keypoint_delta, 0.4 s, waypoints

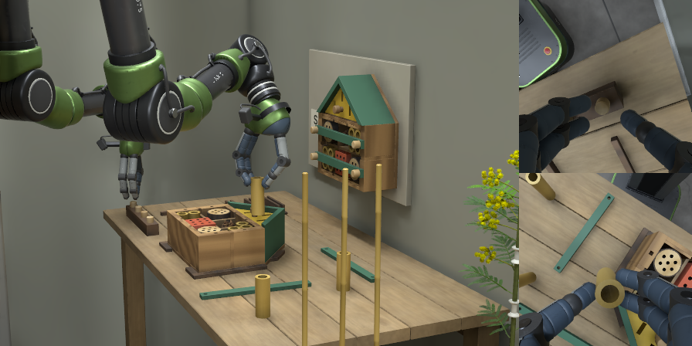R -3 366 1580, -15 97 -20, -86 -3 50, 17, tips 0 -16 145, 12 18 146, -12 18 146. L -307 492 2010, -1 100 -9, 13 9 99, 27, tips 0 23 145, 12 -22 147, -12 -22 147. Base. Camera 555, 0 22 98, 100 1 0

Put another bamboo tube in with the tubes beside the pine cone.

R440492583502500506523501481t500508497i500494498m500494498 L500500499500500497501501506t500501500i500500500m500500500 B500500500
